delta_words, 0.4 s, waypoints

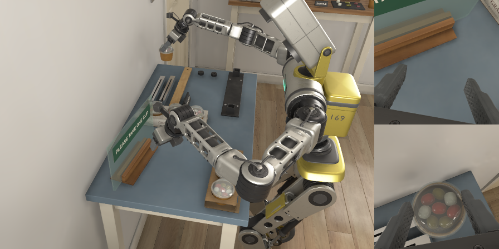R -91 750 1643, -55 81 21, 35 0 94, 65. L -65 774 920, -30 85 44, 83 -1 56, 78. Base. Camera 909, 1 60 80, 100 -2 0

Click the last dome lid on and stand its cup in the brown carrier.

R right 52 near 143 ccw 18 close 2 L right 0
